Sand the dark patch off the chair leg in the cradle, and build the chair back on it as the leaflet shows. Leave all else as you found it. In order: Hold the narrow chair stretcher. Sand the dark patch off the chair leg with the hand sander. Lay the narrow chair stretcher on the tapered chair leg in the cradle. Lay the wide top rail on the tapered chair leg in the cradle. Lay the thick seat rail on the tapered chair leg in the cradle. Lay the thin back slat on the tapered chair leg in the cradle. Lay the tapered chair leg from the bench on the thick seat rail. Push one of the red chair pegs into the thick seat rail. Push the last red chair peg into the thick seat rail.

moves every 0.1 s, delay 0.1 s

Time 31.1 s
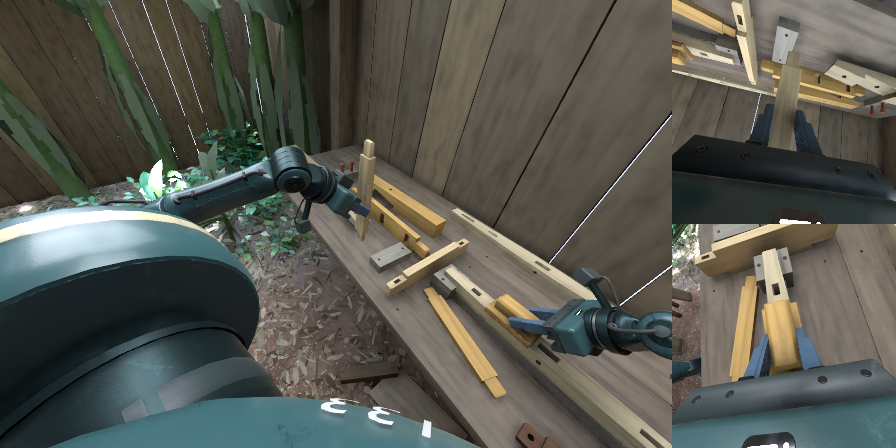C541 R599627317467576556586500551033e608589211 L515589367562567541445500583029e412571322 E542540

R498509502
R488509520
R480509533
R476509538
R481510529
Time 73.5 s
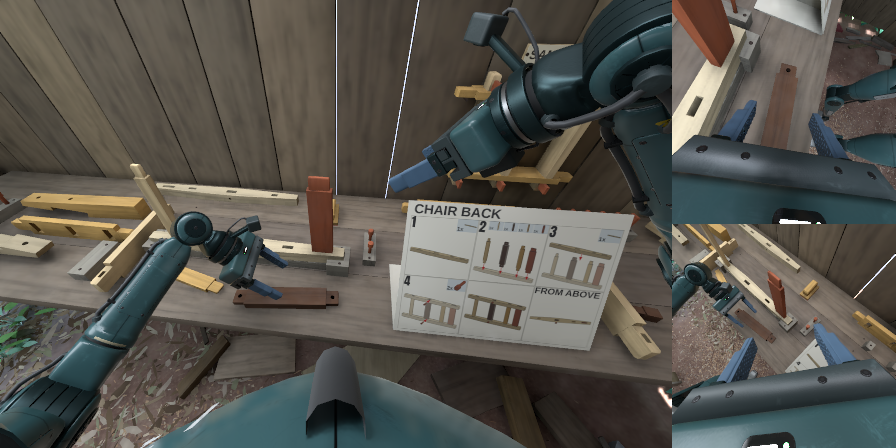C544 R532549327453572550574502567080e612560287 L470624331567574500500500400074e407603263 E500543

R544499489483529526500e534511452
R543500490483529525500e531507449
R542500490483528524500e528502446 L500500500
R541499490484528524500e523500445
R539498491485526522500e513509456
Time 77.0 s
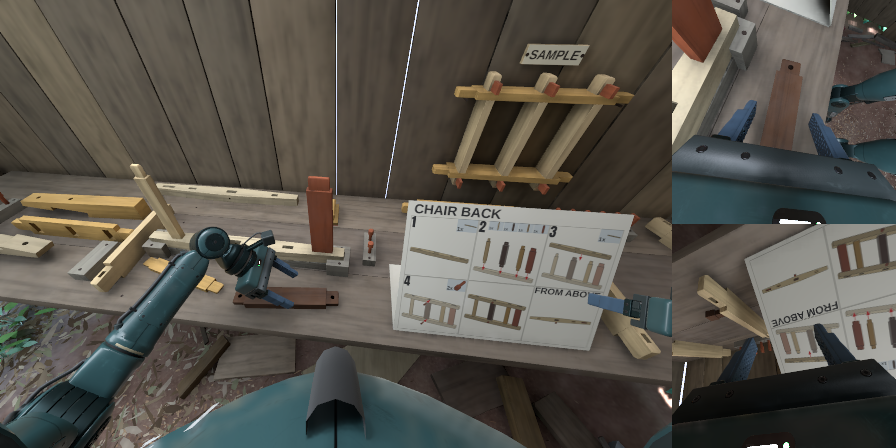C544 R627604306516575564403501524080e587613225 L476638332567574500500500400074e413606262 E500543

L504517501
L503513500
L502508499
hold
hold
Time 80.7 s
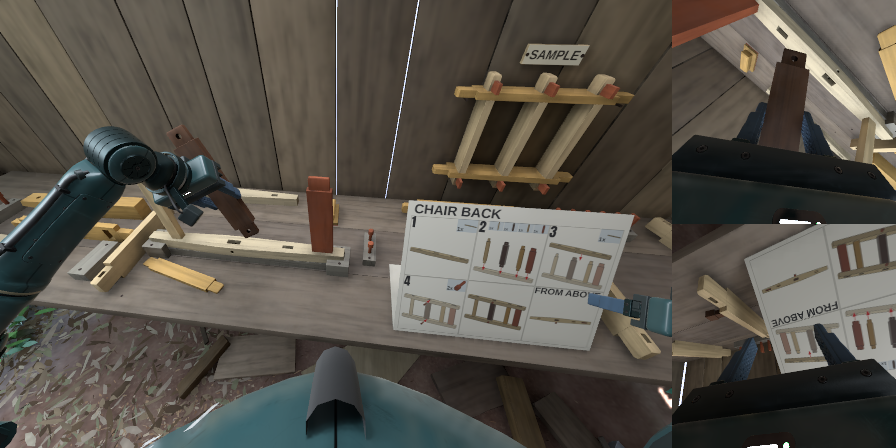C544 R627604306516575564403501524080e587613225 L437588359519577561406532489047e386578271 E500543

L478524515515513522500
L483522511512510518500
L488517508508507513500
L493511505505505509500
L496505502503502505500
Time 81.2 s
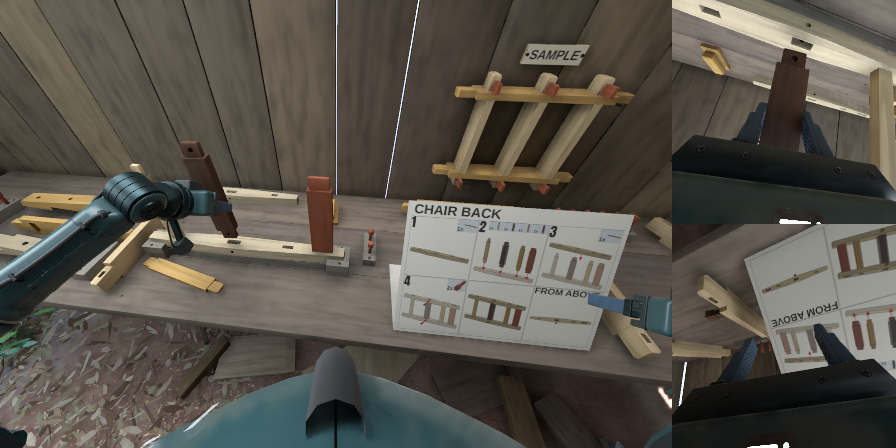C544 R627604306516575564403501524080e587613225 L429599365509568573401502510047e383578264 E500543

L498502501
hold
L500500500500500500500
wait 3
L501501499
L501504499501501500500
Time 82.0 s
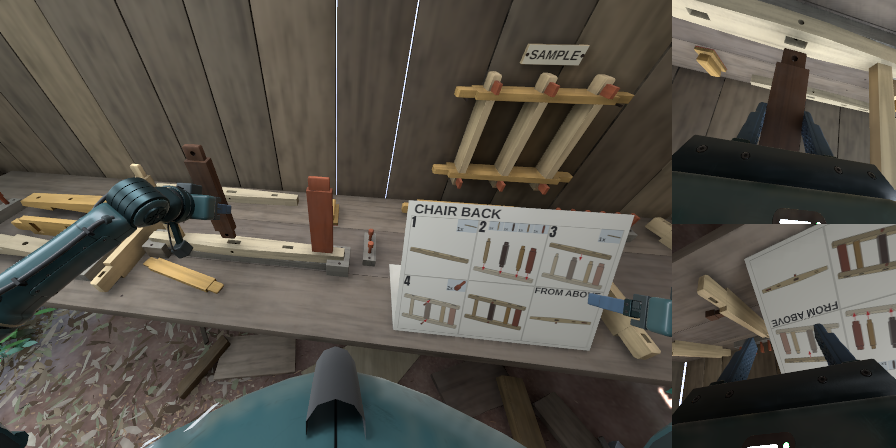C544 R627604306516575564403501524080e587613225 L428599365508567574401500510047e383579264 E500543

L501505499
L499505499
L500505499
L500506499
L501506499
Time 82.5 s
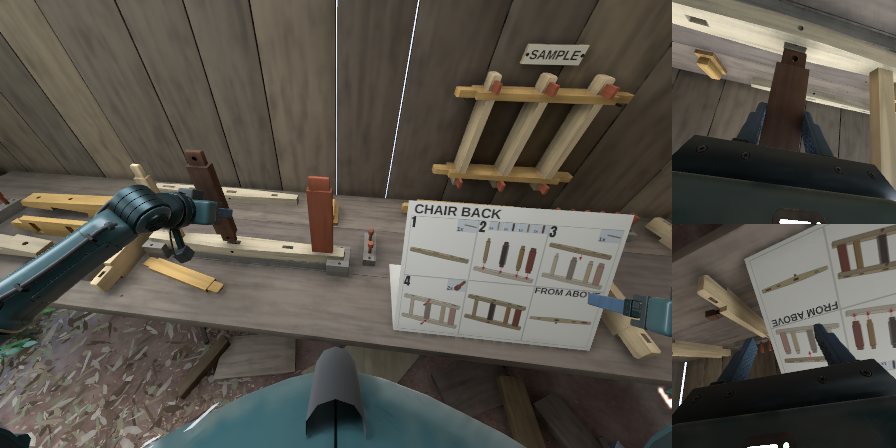C544 R627604306516575564403501524080e587613225 L428603365508567574401500511047e383580262 E500543

L500505499
L500504500501501500500
L500504502
L501504504500500500500
L501503505
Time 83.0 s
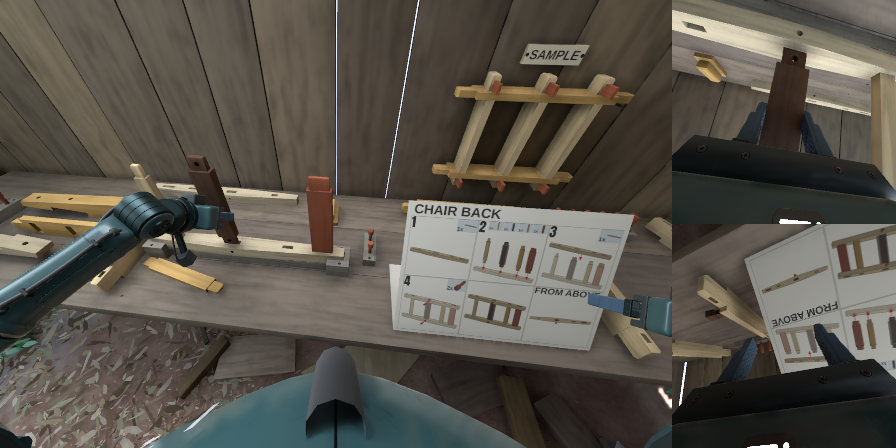C544 R627604306516575564403501524080e587613225 L429605365509566575401500512047e384581262 E500543

L501503504
L501503504
L500504502
L500504500
L500505499
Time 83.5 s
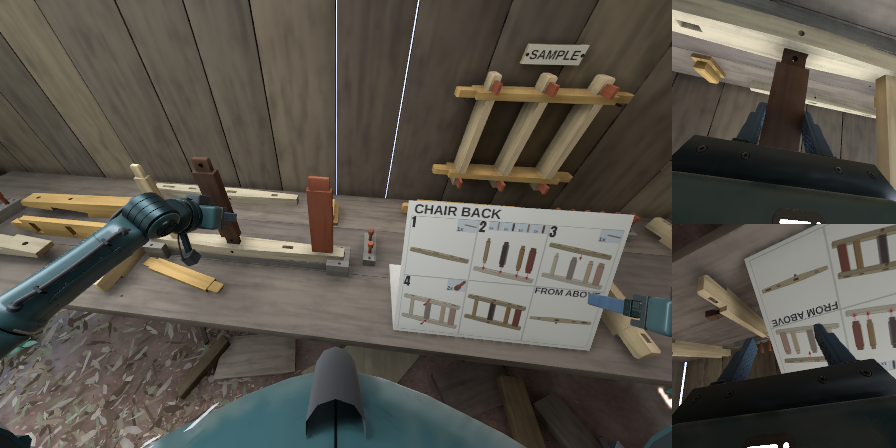C544 R627604306516575564403501524080e587613225 L429607367509566575401500511047e385582263 E500543

L500506499
L500507499
L500506499
L500505499
L500506499
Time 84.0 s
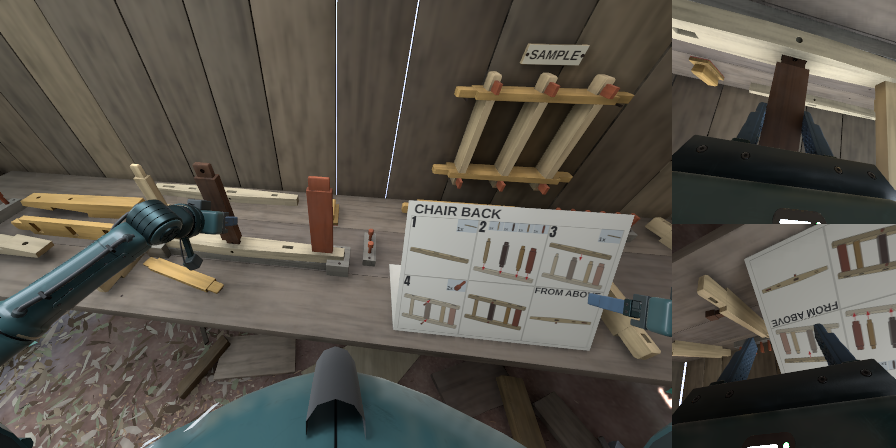C544 R627604306516575564403501524080e587613225 L429611367509566575401500511047e385583262 E500543

L500506499
L501506499
L501505499
L500506499
L500506499
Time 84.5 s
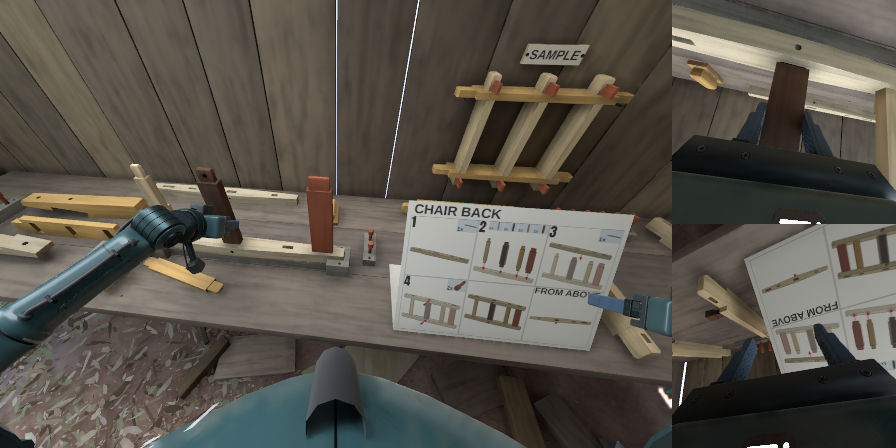C544 R627604306516575564403501524080e587613225 L429614367509566575401500511047e386584261 E500543

L500506499
L501507499
L501509499
L500500500500500500500
L500501500499500500500
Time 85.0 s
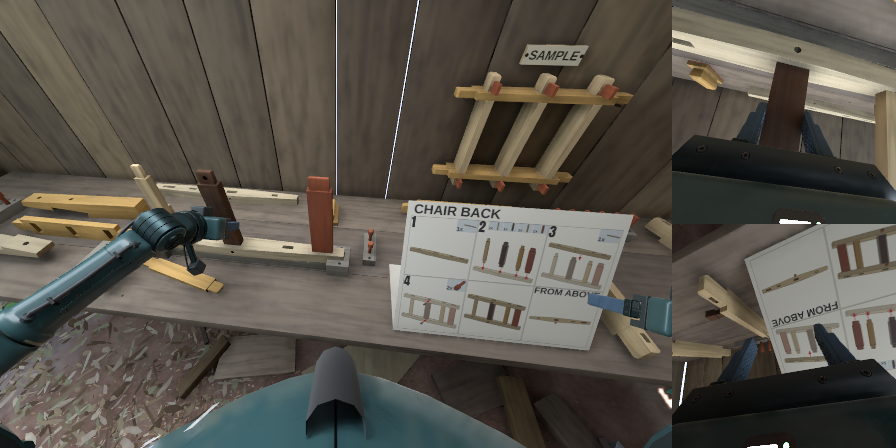C544 R627604306516575564403501524080e586613225 L429614367509565575401500511047e385584261 E500543

hold
hold
hold
hold
L500500500500500500500
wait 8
L500500500500500500525
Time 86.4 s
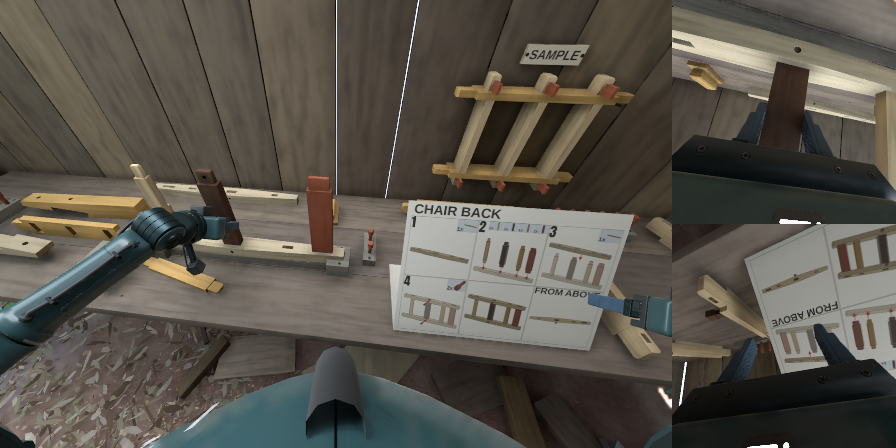C544 R627604306516575564403501524080e587613225 L429614367509565575401500511047e386584261 E500543

hold
hold
hold
hold
hold
